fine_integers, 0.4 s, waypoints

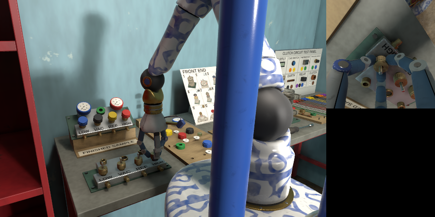R 378 137 36, 0 0 -100, -46 89 0, 20, tips 0 -18 146, 16 10 146, -15 10 146. Base. Camera -306 328 407, 91 -30 -29, -31 -95 -1
37833,13684,3613,7504,-30500,22,2029,0,-1755,14616,1608,979,14572,-1510,991,14580,0,0,0

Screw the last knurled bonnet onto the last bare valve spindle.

37702,13553,3407,-7539,-30438,-3,586,0,-305,13895,-251,-57,13597,195,15,13652,10,-1,1
